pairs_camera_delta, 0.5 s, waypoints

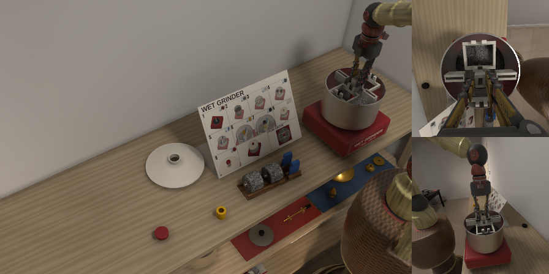R 583 -225 1696, 1 69 73, 55 60 -58, 26. Base. Camera 1360, -1 -69 -73

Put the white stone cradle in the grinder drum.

position x=+0 y=+20 z=+22 rotation rx=+0.0 ry=-0.4 rz=+0.3 grip=-26 | base forward=+0 left=+0 turn_left=+0.0
